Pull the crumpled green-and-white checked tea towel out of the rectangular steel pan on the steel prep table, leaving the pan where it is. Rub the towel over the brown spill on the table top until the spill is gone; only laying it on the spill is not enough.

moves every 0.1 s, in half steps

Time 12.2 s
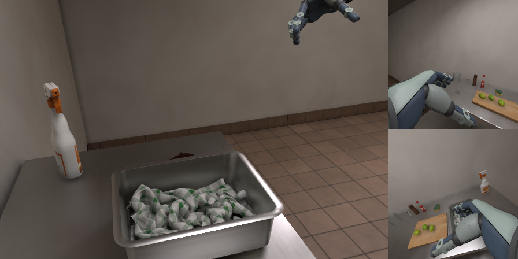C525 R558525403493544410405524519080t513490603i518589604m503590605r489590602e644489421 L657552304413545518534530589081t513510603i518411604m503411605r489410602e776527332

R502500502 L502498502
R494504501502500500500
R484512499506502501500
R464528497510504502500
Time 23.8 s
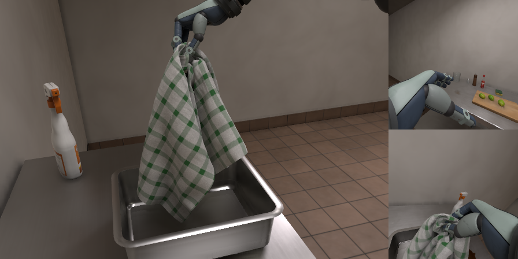C525 R493537403470586459414494550000t513530605i519543606m503543606r489539602e598512417 L657552305413545518534530589081t513510603i518411604m503411605r489410602e776527332

hold
hold
hold
hold
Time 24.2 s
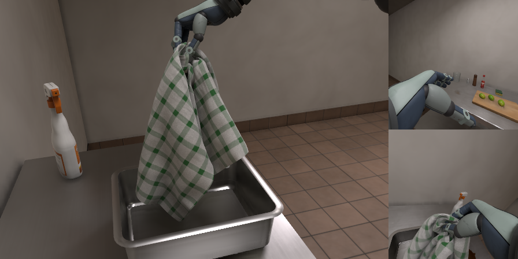C525 R493537403470586459414494550000t513530605i519543606m503543606r489539602e598512417 L657552305413545518534530589081t513510603i518411604m503411605r489410602e776527332

hold
hold
hold
hold
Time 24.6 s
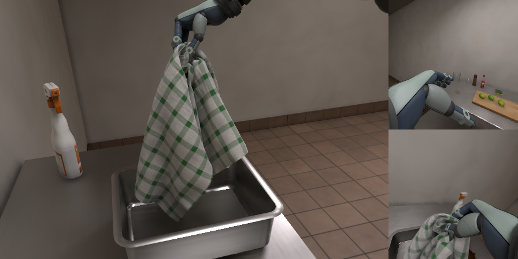C525 R493537403470586459414494550000t513530605i519543606m503543606r489539602e598512417 L657552305413545518534530589081t513510603i518411604m503411605r489410602e776527332

hold
hold
hold
hold
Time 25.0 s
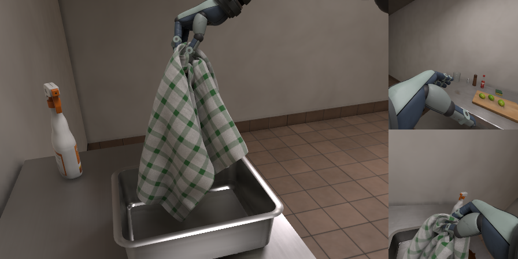C525 R493537403470586459414494550000t513530605i519543606m503543606r489539602e598512417 L657552305413545518534530589081t513510603i518411604m503411605r489410602e776527332

hold
hold
R501498516
R499498538500502500500
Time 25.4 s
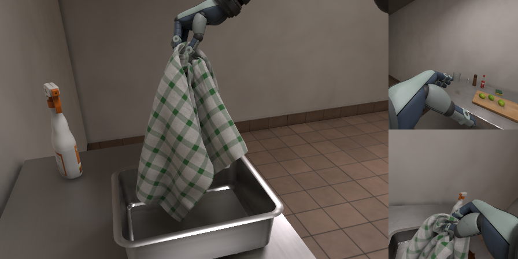C525 R492537405470586459414494550000t513530605i519543606m503543606r489539602e598512418 L657552304413545518534530589081t513510603i518411604m503411605r489410602e776527332

R495500568498504500500
R493500592498506500500e486502534
R490502606500508500500
R490504608500508502500
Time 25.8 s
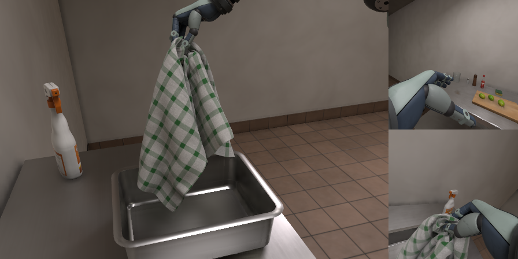C525 R490537425468586460416494554000t513530605i519543606m503543606r489539602e595511425 L657552305413545518534530589081t513510603i518411604m503411605r489410602e776527332

R490514606500508502500
R491522604500510500500
R492536598498510500500
R491550592498510502500
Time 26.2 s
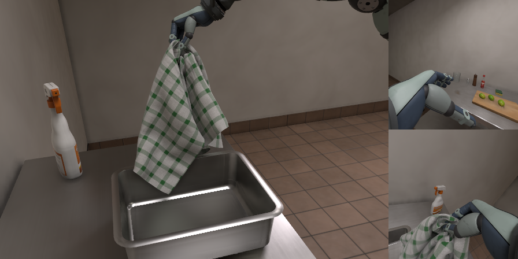C525 R487544446466586461420495560000t513530605i519543606m503543606r489539602e592512434 L657552305413545518534530589081t513510603i518411604m503411605r489410602e776527332

R494568578
R496580566500504500500
R497590550e473538501
R500598535
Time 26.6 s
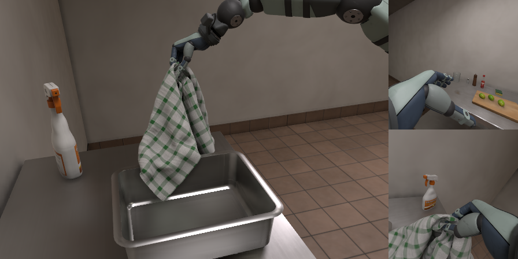C525 R485563459465586462422495562000t513530605i519543606m503543606r489539602e587518437 L656552305413545518534530589081t513510603i518411604m503411605r489410602e776527332

R502604521
R502604511
R503606507
R503606505
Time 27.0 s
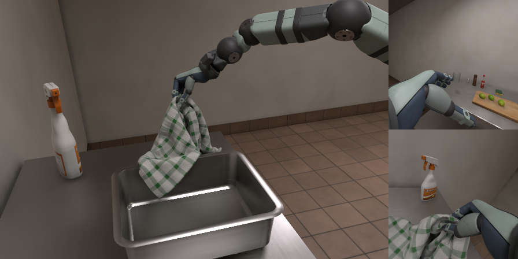C525 R485586462465586462422495562000t513530605i519543606m503543606r489539602e582527435 L656552305413545518534530589081t513510603i518411604m503411605r489410602e776527332

R503606505e477556492
R503604505
R503598505
R504590503
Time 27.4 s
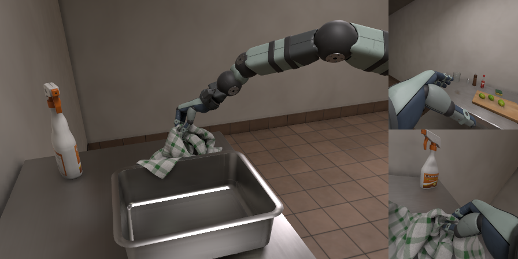C525 R485608463465586462422495562000t513530605i519543606m503543606r489539602e578539435 L656552305413545518534530589081t513510603i518411604m503411605r489410602e776527332

R504574501
R504558501
R502546500
R502536500
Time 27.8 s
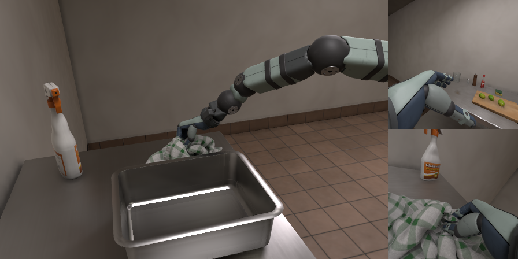C525 R485621463465585462422495562000t513530605i519543606m504543606r489539602e575547437 L657552305413545518534530589081t513510603i518411604m503411605r489410602e776527332

R504520501
hold
hold
hold
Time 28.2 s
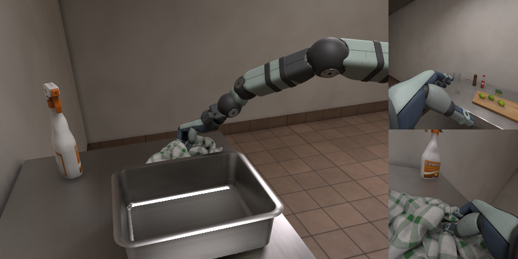C525 R485622463464585462422494562000t513531605i519544606m504543606r489539602e575548437 L657552305413545518534530589081t513510603i518411604m503411605r489410602e776527332

R495504507
R481504517
R466502508
R454502483
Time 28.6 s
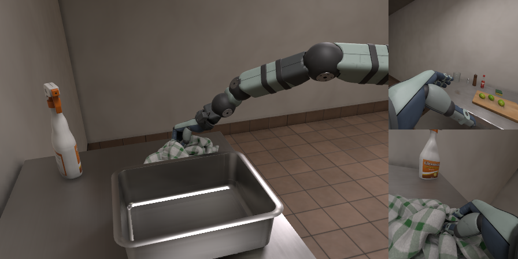C525 R480623464465586462422495562000t513531605i519544606m504543606r489538602e575552442 L657552305413545518534530589081t513510603i518411604m503411605r489410602e776527332

R471502458
R511502443
R548500448
R571500470
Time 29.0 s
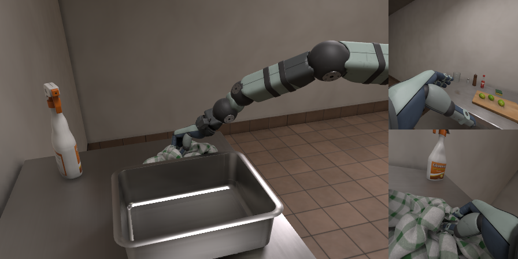C525 R483623454464585462422494562000t513531605i519544606m504543606r489539602e575550435 L656552304413545518534530589081t513510603i518411604m503411605r489410602e775527332

R574500506m501488494
R564502540
R539504564
R510504575m503489494
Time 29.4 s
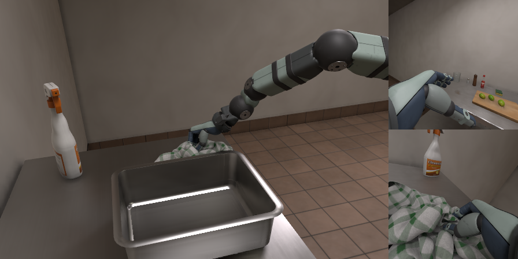C525 R494623462464585462422494562000t513531605i519544606m501542606r489538601e577543433 L657552305413545518534530589081t513510603i518411604m503411605r489410602e776527332

R479504569
R452502552500500498500
R436502525
R432502493
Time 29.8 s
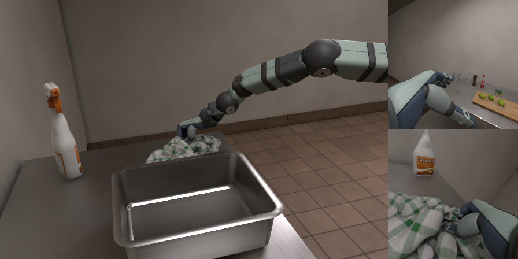C525 R483624471465586462421495562000t513531605i519544606m501542606r490537601e575551445 L657552305413545518534530589081t513510603i518411604m503411605r489410602e776527332

R443500465
R464502440r500501501
R493502428
R524502427
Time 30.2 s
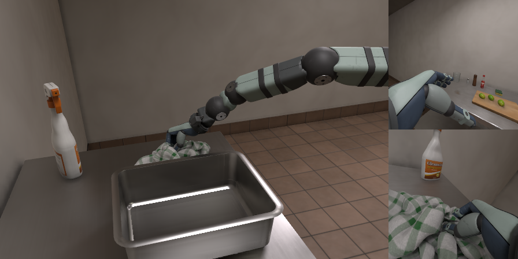C525 R477624459465586463422495562000t513531605i519544606m501542606r490538602e574555444 L656552305413545518534530589081t513510603i518411604m503411605r489410602e775527332

R551502446
R570502474
R574502508
R566502539
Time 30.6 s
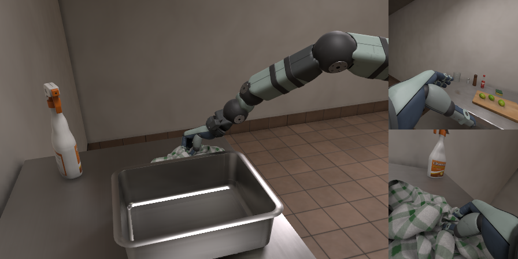C525 R490624455465586462421495562000t513531605i519544606m501542606r490538602e576544433 L657552304413545518534530589081t513510603i518411604m503411605r489410602e776527332

R541504563
R510504575
R479504571
R453506554
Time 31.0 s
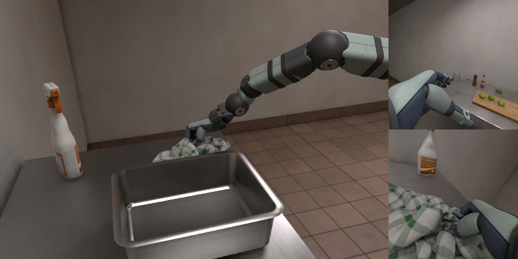C525 R490624469465586462421495562000t513531605i519544606m501542606r490537601e576545441 L657552305413545518534530589081t513510603i518411604m503411605r489410602e776527332

R438506527
R432504495
R441502465
R462504440
